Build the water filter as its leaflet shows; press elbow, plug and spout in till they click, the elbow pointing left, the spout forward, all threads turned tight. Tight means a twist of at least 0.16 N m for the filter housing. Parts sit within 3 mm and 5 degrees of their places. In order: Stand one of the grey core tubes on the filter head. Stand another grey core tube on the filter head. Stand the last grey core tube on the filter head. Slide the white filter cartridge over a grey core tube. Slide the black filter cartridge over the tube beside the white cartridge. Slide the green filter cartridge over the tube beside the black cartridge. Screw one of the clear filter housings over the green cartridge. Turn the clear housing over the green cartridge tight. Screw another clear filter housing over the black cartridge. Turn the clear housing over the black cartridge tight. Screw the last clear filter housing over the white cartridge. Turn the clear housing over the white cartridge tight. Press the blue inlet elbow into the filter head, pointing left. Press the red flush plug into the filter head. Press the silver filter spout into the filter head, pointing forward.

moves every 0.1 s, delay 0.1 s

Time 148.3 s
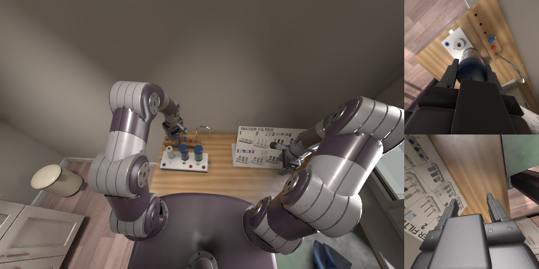C554 R597667322499600500472500404068e575550292 L458664369489599513574499568059e460556314

L468509491500483501500
L478511494500487500500
L487510497500492500500
L494508499
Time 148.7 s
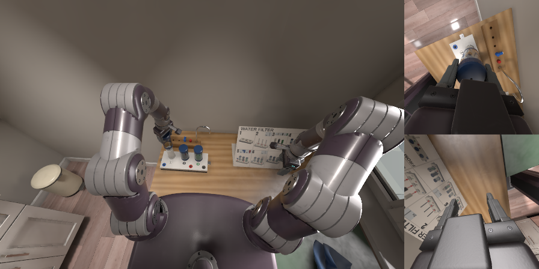C554 R597667322500600500472500404068e575550292 L446668366487599510557499582059e455557315

L498505499500499501500
L499503498
hold
hold
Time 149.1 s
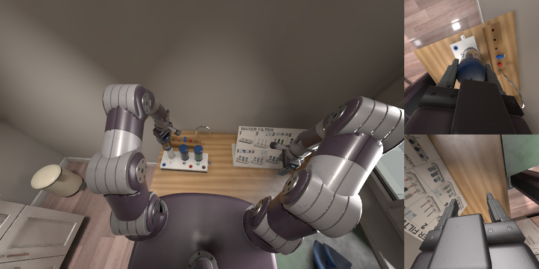C554 R597667322500600500472500404068e575550292 L445671366485598510556500583058e454559317

hold
L500508499499500497500
L500518498497500495500
L500526498498500496500
L499531499
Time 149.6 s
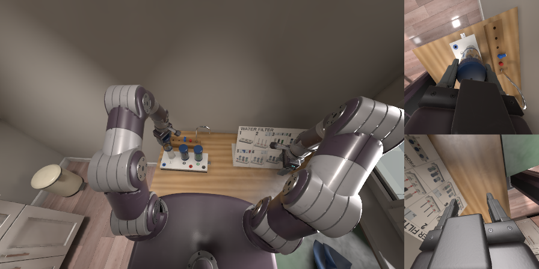C554 R597667322500600500472500404068e575550292 L446676366490599507556500583058e452563321

L500535499
L500536499
L500534499
L500530499
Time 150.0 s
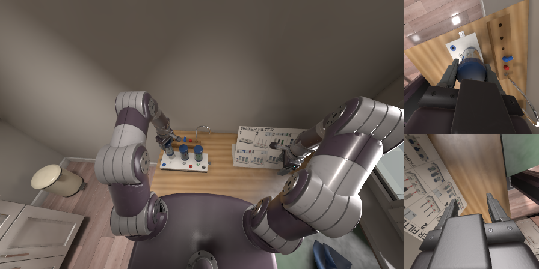C554 R597667322500600500472500404068e575550292 L446691365490599507556500583058e452575327

L500521499
L500512499
L500508499
L500508499
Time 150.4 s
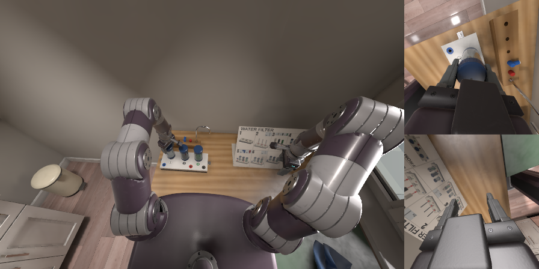C554 R597667321500600500472500404068e575550292 L446699365490599507556500583058e452580329

hold
hold
L499504497
hold
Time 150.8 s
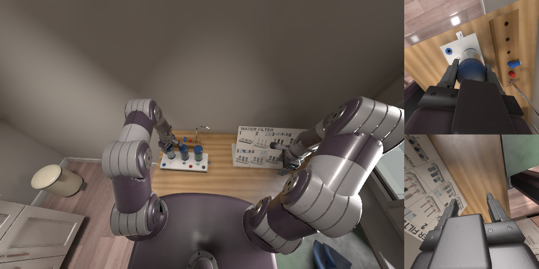C554 R597667322500600500472500404068e575550292 L446700366490599507556500583058e452581330

L499499499500500500500
hold
hold
hold
L499500499500500500514
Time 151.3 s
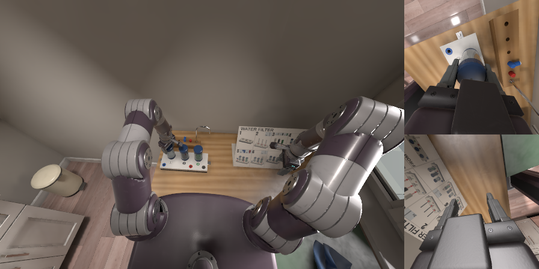C554 R597667322500600500472500404068e575550292 L446700366490599507556500583058e452581330

hold
hold
hold
hold
L501500498498500497500
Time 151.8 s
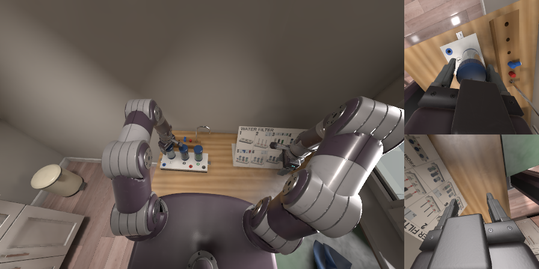C554 R597667322500600500472500404068e575550292 L446700366490599507556500583072e452581330

L501501497496500494500
L501500498495500493500
L500498499496500493500
L501498500
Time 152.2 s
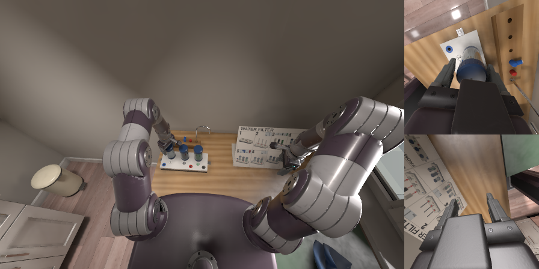C554 R597667322500600500472500404068e575550292 L446701366497600502556500583072e449581332

L500499499499500498500
hold
L500499499500500500480
hold
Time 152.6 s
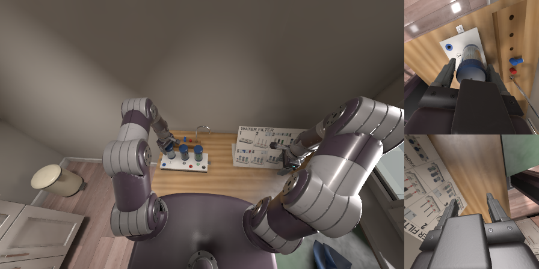C554 R597667322500600500472500404068e575550292 L446700366500600500556500583067e449581332

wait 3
L500500499500500500490
hold
hold
L500500499500523500500
L500500499500546500500
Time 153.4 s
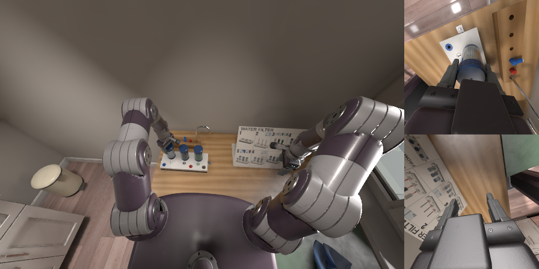C554 R597667322500600500472500404068e575550292 L446700366500600500559500581058e449582332

L500500499500555501500
L500500499500556501500
L499500499500556501500
L499500499500556501500
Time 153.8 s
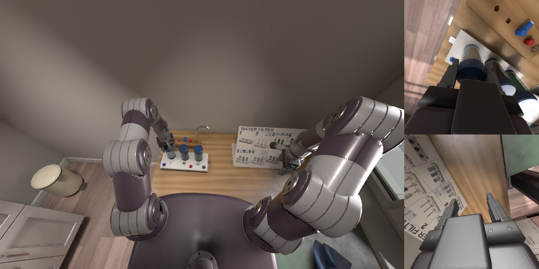C554 R597667322500600500472500404068e575550292 L447701366501600500599499513058e449582332

L499500499501556501500
L499500499501556501500
L499500499501556501500
L499500499501556501500
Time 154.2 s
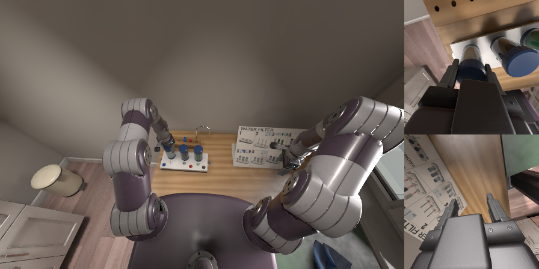C554 R597667321500600500472500404068e575550292 L447701365501600499577499437058e448582332

L499500499501556501500
L499500499501556501500
L499500500502556501500
L499500500502556501500
